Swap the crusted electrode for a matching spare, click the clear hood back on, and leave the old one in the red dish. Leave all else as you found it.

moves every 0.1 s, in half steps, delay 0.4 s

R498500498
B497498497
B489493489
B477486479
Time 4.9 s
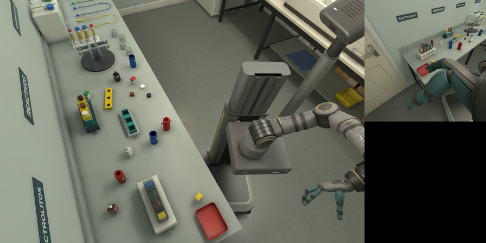C557 R620680283473566429414518549081t513490603i518589604m503590605e659681375

B466480468
B456474459
R498498504 B449471452
B444468448
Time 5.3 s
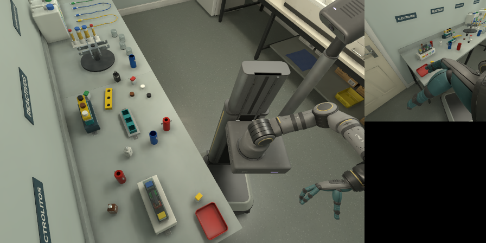C557 R616681285472566430415518550081t513490603i518589604m503590605e658681376

B442467446
B443467447
B446470450
B452473455
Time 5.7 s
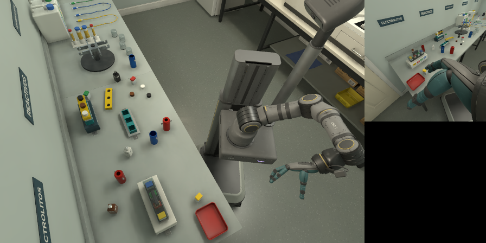C557 R592680303464566434422518560081t513490603i518589604m503590605e646681386

B460477462
B471482472
B482489483
hold
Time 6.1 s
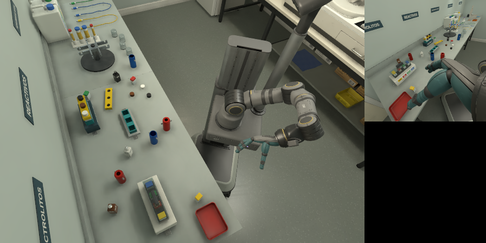C557 R567680329454566440432518571081t513490603i518589604m503590605e633681403

hold
hold
hold
hold
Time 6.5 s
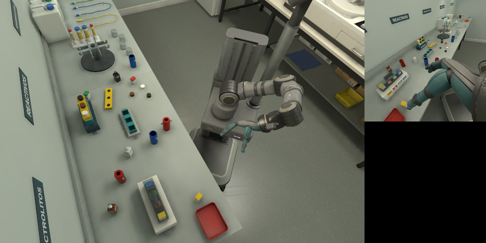C557 R556680343450565443437518576081t513490603i518589604m503590605e626681414

hold
hold
R480506484502492500500t500504501i500497501m500496500
R459516468504480500500t500509501i500491501m500491500
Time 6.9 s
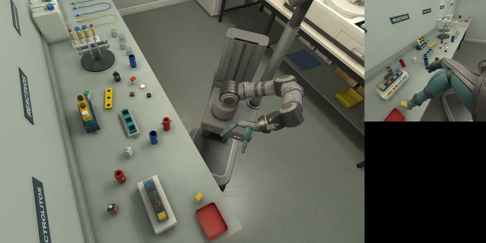C557 R557680342450566443437518576081t513490603i518589604m503590605e626681414

R426528440506466501500t500511501i500489501m500488500
R400540421508452501500t500513500i500488500m500488500
R377548409508442501500t500511500i500490500m500488500
R363554404510434503500t500511500i500489500m500488500
R353558406510430505500t500513500i500489500m500488500
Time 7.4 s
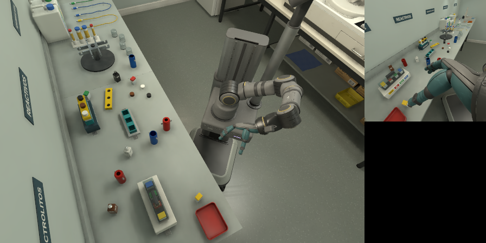C557 R554682339453566441433517572075t513495605i518583606m503584605e625681413

R346560412509428507500t500513500i500489500m500488500
R347560424507428507500t500503500i500498500m500499500
R352556435505430507500i500499500m500499500e334436473
R359550447503432508500t500502500i500495500m500496500e332456477
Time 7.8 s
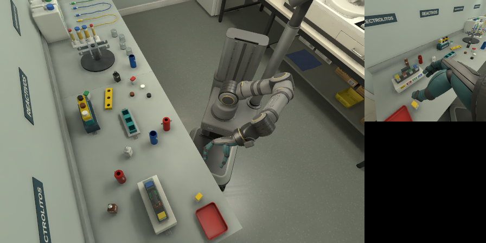C557 R536689324472570434414513549048t513509605i518570606m503569605e617673409

R365544460503434510500e337478477
R370540471501438510500t500505500e348496476
R375538483501442510500t501513498i500491498m500496499e365516468
R378540492501444508500t502527491i499483494m500491497e396550437
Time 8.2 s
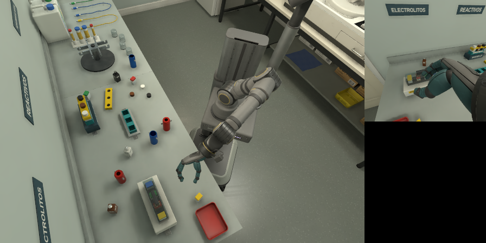C557 R514700312497573432401509514036t513515605i518564606m503564605e595661402

R392538497499450508500t499500500i500501500m500501500e429580410
R410532499497456508500t499492502m500502501e455608393
R442518498495466508500e473600411
R472506497t500493501e488568444
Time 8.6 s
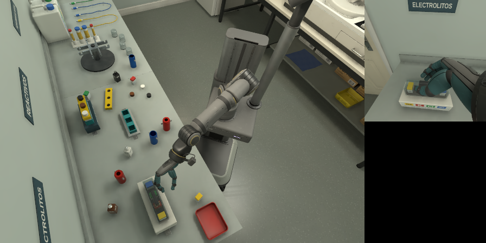C557 R494707307516575436402504481020t513524604i518555605m504557605e571659397

R492498495498488504500m500501500
hold
hold
hold
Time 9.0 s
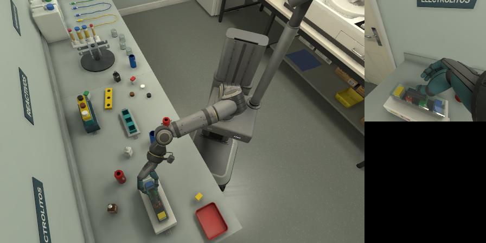C557 R481713307527576441409501459023t512522605i518557605m503557605e562673383

R509522491500502500500
R518544482
R518568482
R511576489t500502500i500497500m500497500
R502568496t500504500i500495500m500495500
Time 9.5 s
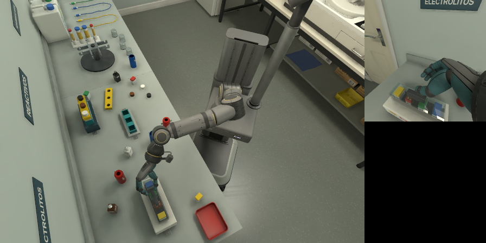C557 R480712307528576442410500456024t513521604i518558605m503558605e561678379

R502556498t500504500i500495500m500495500
R500534500t500504500i500495500m500495500
Rt500503500i500495500m500495500
Rt500503500i500495500m500495500
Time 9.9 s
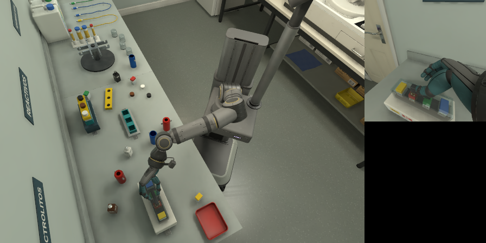C557 R483721304528576441410500457024t513521604i518557605m503558605e563679378

Rt500499500i500495500m500495500
Rt500501500i500498500m500499500
Rt501513496i499491496m500496497
Rt502526489i499484492m500492495
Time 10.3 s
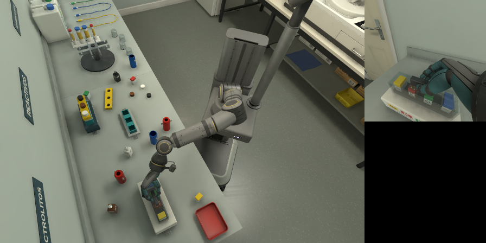C557 R483728304528576441410500457013t513525604i518551605m503552605e563681376

Rt504533484i499479489m501489494
Rt504531484
Ri499479489m501489495
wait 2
R498492502
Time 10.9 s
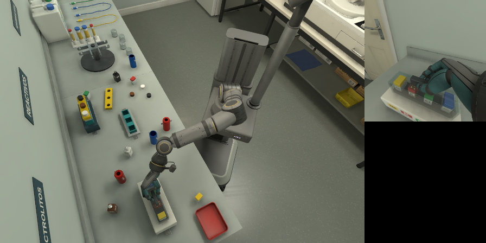C557 R483728304528576441410500457008t513528604i517548605m504549605e563681376

R498486502
R498480502
R498476502
R500478502
R500490500
hold
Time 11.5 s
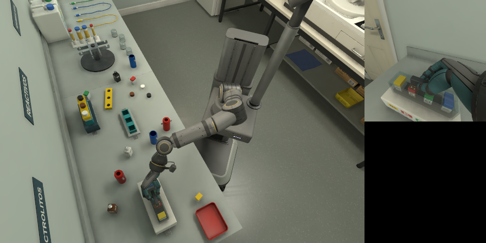C557 R483728304528576442410500457008t513528604i516548605m504549605e563681376

hold
hold
R500476500t503528487i500480491m500490495
R500454500t503524489i500483492m500491496
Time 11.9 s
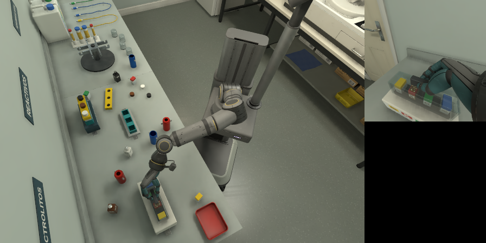C557 R483725304528576441410500457008t513528604i516548605m504549605e563681377

R500432500t502521491i500485493m499492496
R501426506t502519492i499486494
R517436526t502518493i497488495m500493496
R537458552t502517494m501494497
R558494578498500502500i499489496
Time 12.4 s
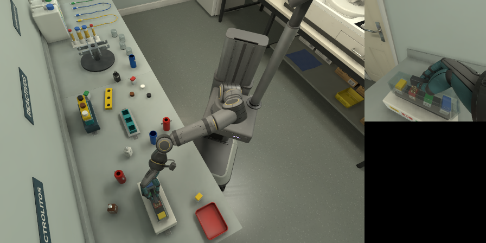C557 R483722304528576441410500457008t513528604i518548605m504549605e563680377

R573532596t502516495
R574568600500500502500m500495498
R571596594i499490496
R557616576
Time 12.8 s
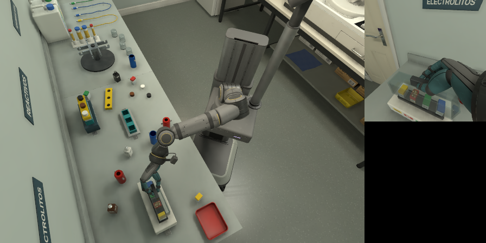C557 R485712307528576441410500457009t513527604i517548605m504549605e566675380

R542626559
R526614537502500500500t502516495
R514594522
R505568509
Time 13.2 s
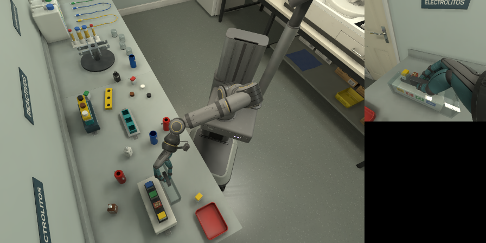C557 R496719322526576440410498457009t513527604i518548605m504549605e578666388

R500548504t501512496i500493497m500496498
Rt500504499i500497499m500499500
Rt500499500i500501500m500501500
R500504500t500499500m500501500
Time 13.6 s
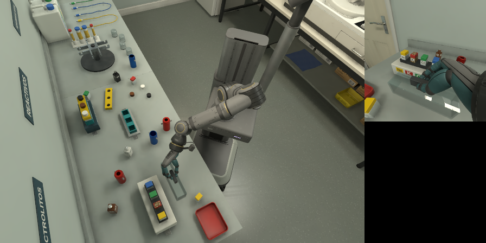C557 R502738329526576441410498457009t513527604i518548605m504549605e579668387

Rt500498500i500502500m500502500
Rt500497500i500502500m500502500
Ri500502500m500503500
Rt500499500m500502500
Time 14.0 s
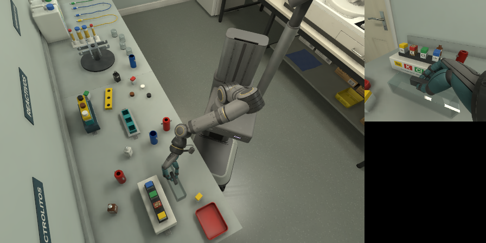C557 R502744330526576441410498457011t513526604i518549605m504550605e578671384

hold
hold
R498480500t500499500i500503500m500502500
R498458498t500493500i499510499m500508500
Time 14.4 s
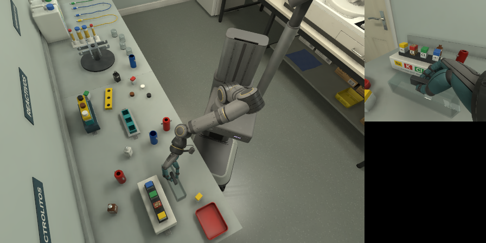C557 R502744330526576441410498457016t513524604i518552606m504553605e578671384

R493438487t500490500i499514499m500512500
R485428474t500491500i500510500
R470428445
R454434419500500498500
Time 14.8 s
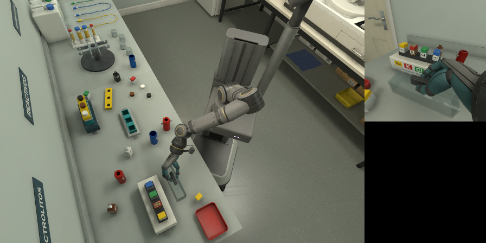C557 R502744330526576441410498457018t513523604i518553606m504554605e579671384

R440448395
R434466383500500498500
R434490381
R439514389498500498500
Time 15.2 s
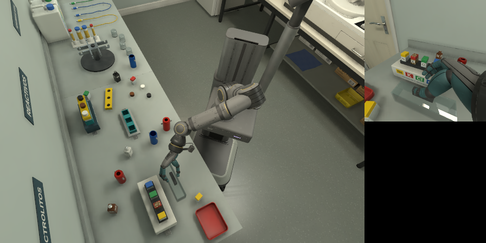C557 R500733326527576441410498457039t513514604i518566605m504565605e579668387

R458536421
R476550457498500498500t500503500i500497500m500497500
R491550485t500506500i500495500m500495500
R496544498i500495500m500495500e497524488
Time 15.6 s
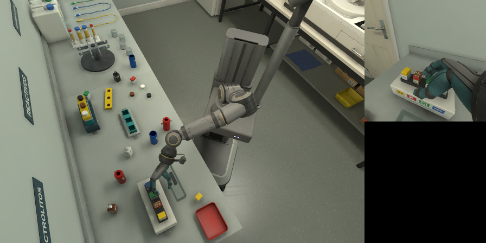C557 R491726309527576442410499457040t513513604i518566605m504566605e571675380

R498530500t500505500i500495500m500495500
Rt500504500i500495500m500495500
Rt500499500i500495500m500495500
Ri500494500m500495500
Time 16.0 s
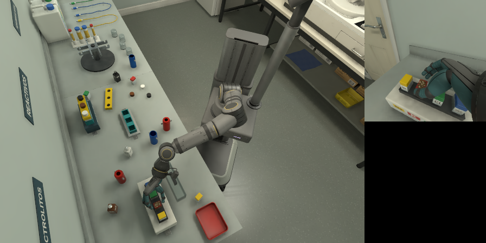C557 R486733299528576441410500457036t513515604i518563605m504564605e563684375

Rt500505499i500498499m500499499
Rt500512498i500496499m500499499
Rt501518496i499493498m500498499
R500500500i499492498m500496499
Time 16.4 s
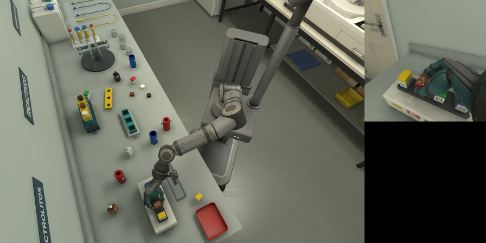C557 R486736299528576441410500457028t513518605i518558606m504558606e563686374

R500492500t501516496i499490497m500494498
R500476500
R500450500
R500422500
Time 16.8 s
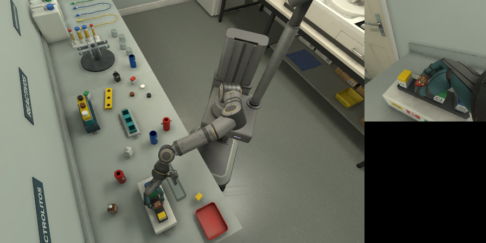C557 R485736299528576441410500457026t513519604i518558605m504558605e563686374

R502396496500502500500
R507374491500504500500
R518370480500510500500
R536382463500516500500
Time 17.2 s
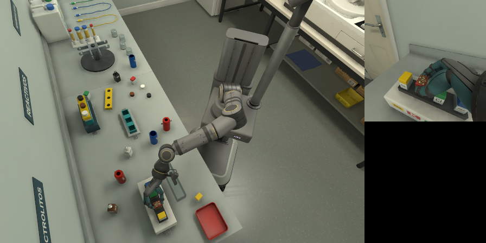C557 R486734299528576441410500457025t513520604i517557605m504558605e564685374

R562410448500526500500
R591440433500536500500
R618468432500546500500
R637492440498550500500
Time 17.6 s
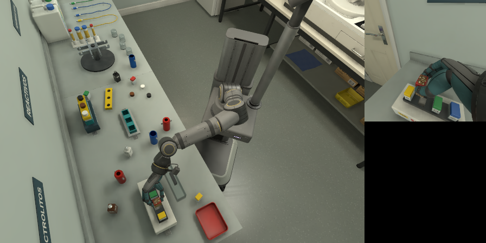C557 R487716298527576441409500459025t513520604i517557605m504558605e565681377

R647510457498552500500
R653524476498550500500
R651540493498548502500e623566515
R646554511498546502500e614554526
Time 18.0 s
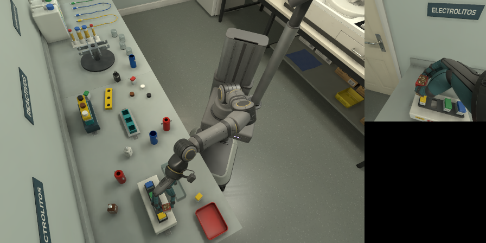C557 R498704288517576437403501475025t513520604i517557605m504558605e575682375

R629576521498540500500e601542536
R608598527500534500500e584534539
R578620524500524498500e563524535
R548634519502516500500e540520522
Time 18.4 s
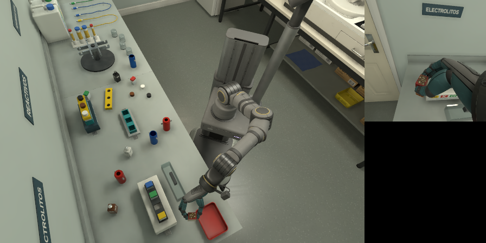C557 R522707283499576435400500502025t513520604i517557605m504558605e596691375

R525630511e521514512
R511612507e510514503
R506578503e502508498
R502544502e500504498
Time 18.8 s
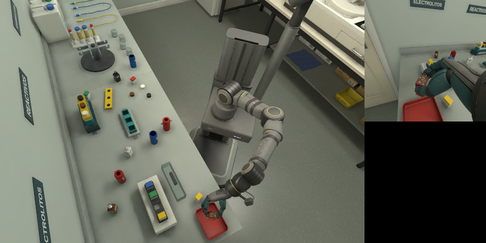C557 R540721286486575436402500521025t513520604i517557605m504558605e611698381

hold
hold
hold
hold
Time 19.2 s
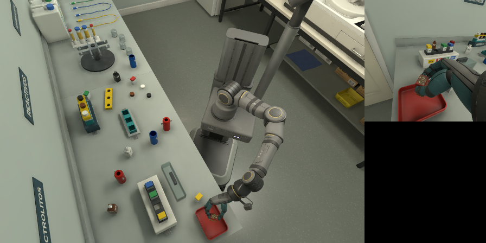C557 R544739288483575437403499525025t513520604i517557605m504558605e613700383

hold
hold
R496498500t500515496
hold
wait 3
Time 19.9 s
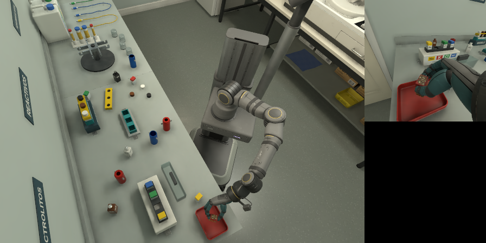C557 R544742288483576437403500525025t513520604i517557605m504558605e613700382

R496514502498500498500e496496498
R496530502e494494497
R496540502e494500495
R498540502e494500495
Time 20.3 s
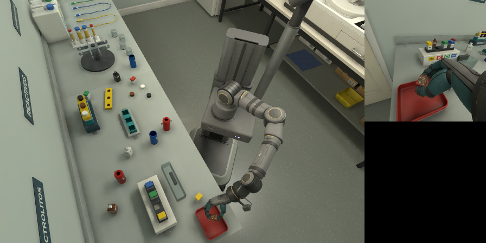C557 R544742288484576437403500525025t512520604i517557605m504558605e613700382

R498534502
R498528500t501512497i500493498m500496499
R498518500t500504500i500498500m500499500
Rt500499500i500501500m500501500
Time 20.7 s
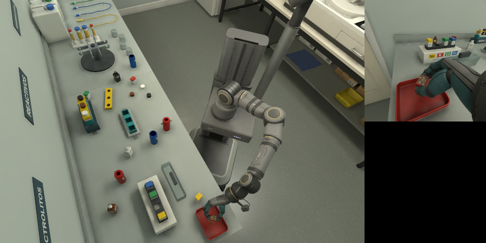C557 R543746288484575436403500525025t512520604i517557605m504558605e612700382

Rt500499500i500501500m500501500
Rt500498500i500502500m500502500
Rt500498500i500502500m500503500
Rt500497500i500503500m500504500
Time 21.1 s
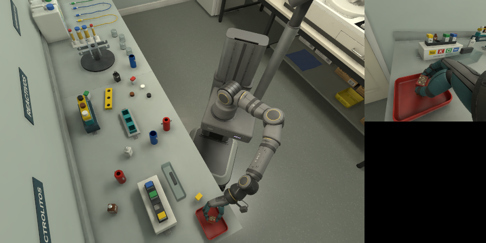C557 R543751288484575436403501525026t512519605i518558605m503558605e612701381

Ri500503500
Ri500503500
hold
Rt501500500
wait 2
R498500502e492482499
Re484466498
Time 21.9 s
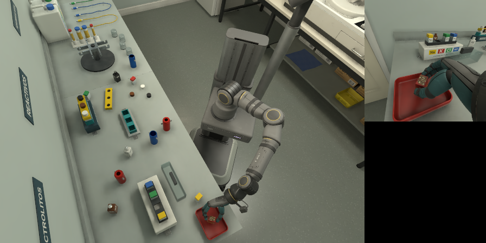C557 R543751288484575436403501525036t512515605i518563605m503563606e612701381

Re474450497
Re468446499
Re462444498
Re460448498
Re456450497
Re454454497
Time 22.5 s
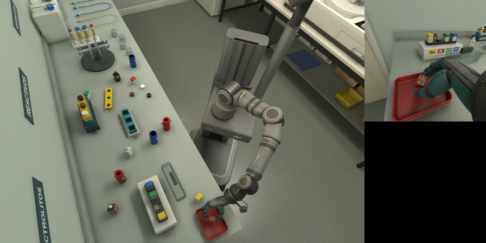C557 R543751288484575436403500525036t513515605i518563605m503563606e610697381

R498492500t500497500i500503500m500503500e454456499
R498472500e463460504
R498446500
R498414504
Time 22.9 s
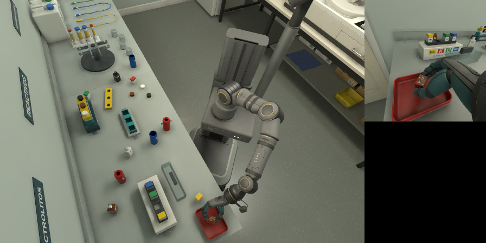C557 R543751288484575436403501525036t513515605i518563605m503563606e604688381

R493392511500502500500
R485384527500508500500e482438542
R473392549500514500500
R460410580500522500500
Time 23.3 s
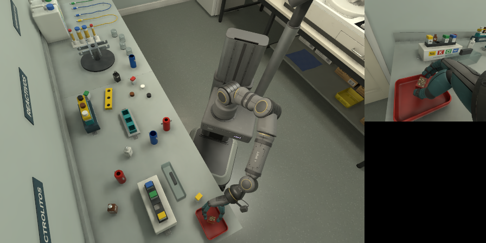C557 R543748288484575436403501525041t513513605i518566605m503566606e598682381

R444430611500530498500
R434452632500536498500e491442571
R427468645502540498500e487446571
R422482651502542500500e485452569
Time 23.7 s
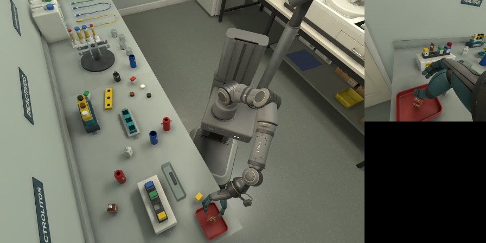C557 R542731291482575437404501528041t513512605i518566605m503566606e595672387

R422492655502542500500e481458566
R422498655502542500500e477462564
R422504657502544500500e472466561
R422506655502544500500e468470557
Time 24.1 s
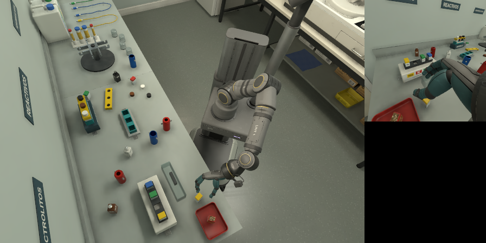C557 R532721310472575440410501544041t513512605i518566605m503566606e594663399

R422508655502544500500e466474555
R422510655502544500500
R420510655500544500500
R422512655500542500500
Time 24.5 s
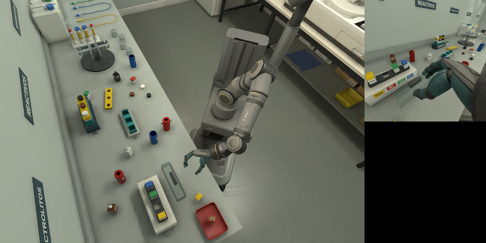C557 R519720334460576448422501563041t513512605i518566605m503566606e590656409

R422512653500542500500
R422512653502542500500
R422512653502544500500
R422514653502544500500
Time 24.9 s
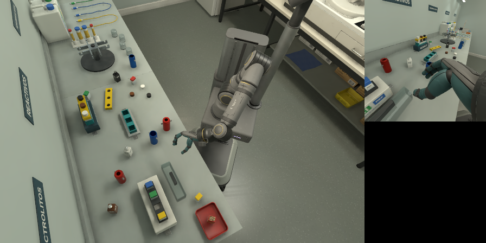C557 R506721359449576460439501579041t513512605i518566605m503566606e585652418

R422514653502542500500
R422514651502542500500
R425514645500540500500
R437514622500534500500
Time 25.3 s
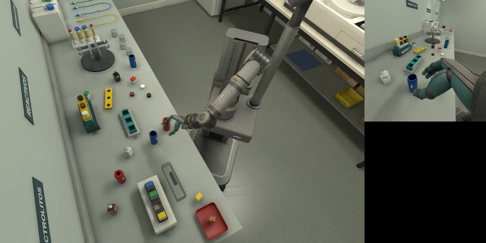C557 R493723384441576472458501591041t513512605i518566605m503566606e585652419

R448512599500528500500
R457508582502522502500
R460508576502522502500e441502546
R458508580502522500500e448506533
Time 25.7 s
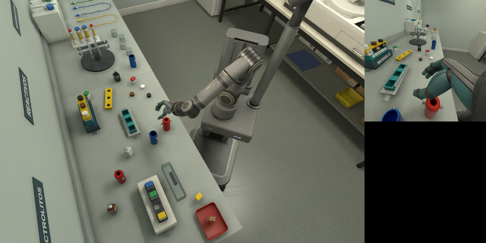C557 R481726408437576487480501598041t513512605i518566605m503566606e576651420

R455512584500524500500e450508519
R453512590500526500500e449510511
R445514605502530500500e438514514
R435516624502534500500
